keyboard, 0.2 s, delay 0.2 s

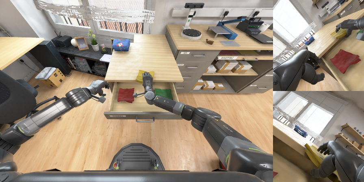R 63 566 548, -5 65 76, -5 -76 65, 67, tips 15 6 124, 21 88 126, 4 88 125, -13 88 122, -27 90 109. L -207 502 380, 8 95 30, -24 31 -92, 36, tips 15 -21 124, 21 -72 126, 4 -72 125, -13 -72 122, -28 -75 109. Base. Head 0 49. Camera 1337, 0 80 60, 100 0 0

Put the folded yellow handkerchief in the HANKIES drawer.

R> r3 s3 i1 x11 thumb 0 1 0 index 0 -3 0 middle 0 -5 0 ring 0 -3 0 little 0 -3 0 L> x1
